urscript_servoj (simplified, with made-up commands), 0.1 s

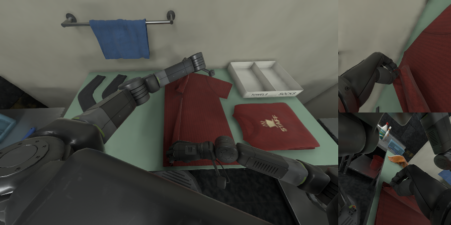R joints 52 39 -91 127 84 -31 -37, 177 51 53, -17 41 -90, -24 87 44, 0, tips 14 50 120, 22 50 124, 3 56 125, -13 49 121, -28 51 109. L joints 69 10 -63 59 11 -77 42, 690 141 111, 13 40 -91, -99 -5 -16, 0, tips 17 -47 121, 21 -59 126, 4 -55 125, -12 -51 122, -28 -53 109. Torso joints 299. Base. Head 20 54. Camera 78 24 577, 52 20 -83, 34 -94 -1
right: servoj([0.9064, 0.6874, -1.5855, 2.2130, 1.4745, -0.5424, -0.6510])
right: rq_move(255)
right: set_thumb([0.014, 0.050, 0.120])
right: set_index([0.022, 0.050, 0.124])
right: set_middle([0.003, 0.056, 0.125])
right: set_ring([-0.013, 0.049, 0.121])
right: set_little([-0.028, 0.051, 0.109])
left: servoj([1.1963, 0.1727, -1.0968, 1.0327, 0.1846, -1.3505, 0.7256])
left: rq_move(255)
left: set_thumb([0.017, -0.047, 0.121])
left: set_index([0.021, -0.059, 0.126])
left: set_middle([0.004, -0.055, 0.125])
left: set_ring([-0.012, -0.051, 0.122])
left: set_little([-0.028, -0.053, 0.109])
set_torso([0.299])
set_base([0.000, 0.000, 0.0000])
set_head([0.3492, 0.9474])

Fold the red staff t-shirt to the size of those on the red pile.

right: servoj([0.9248, 0.6534, -1.5824, 2.2346, 1.3812, -0.5734, -0.5256])
right: set_thumb([0.018, 0.066, 0.111])
right: set_index([0.020, 0.039, 0.119])
right: set_middle([0.004, 0.048, 0.121])
left: servoj([1.2106, 0.2353, -1.0516, 1.1250, 0.2334, -1.4057, 0.6912])
left: set_thumb([0.019, -0.065, 0.112])
left: set_index([0.020, -0.041, 0.119])
left: set_middle([0.005, -0.048, 0.121])
left: set_ring([-0.012, -0.050, 0.122])
set_base([0.000, 0.000, -0.0001])
